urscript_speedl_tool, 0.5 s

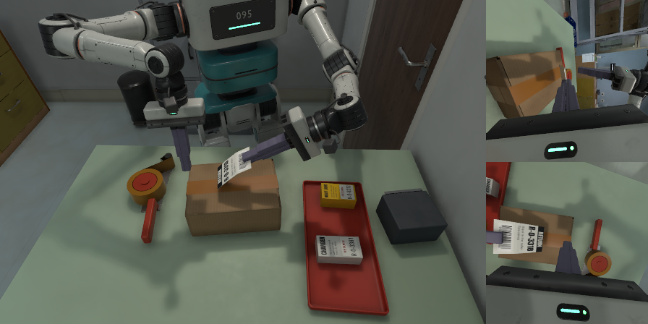R -175 544 534, 1 98 -21, -100 0 -5, 0. L -18 533 539, -90 44 -5, -44 -90 -2, 0. Base. Camera 736, -4 71 70, 100 6 0

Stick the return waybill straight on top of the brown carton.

speedl(in_tool([-0.005, -0.051, 0.024, 0.00, 0.00, 0.00]), a=5) # right
rq_move(254) # right
speedl(in_tool([0.000, -0.067, 0.044, -0.16, -0.01, 0.00]), a=5) # left
rq_move(255) # left
set_base([0.000, 0.000, 0.000])
